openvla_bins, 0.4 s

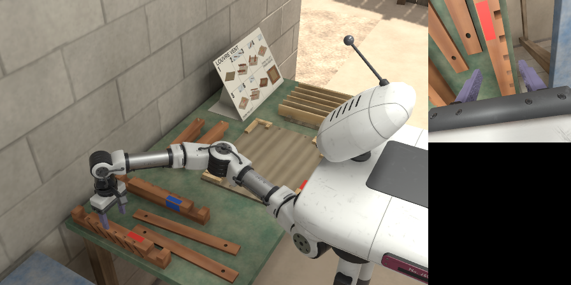R -322 242 1465, 4 80 61, -53 53 -66, 67. Base. Camera 1171, -4 -80 -60

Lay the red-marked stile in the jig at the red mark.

132 152 143 128 128 128 155 128 128 128
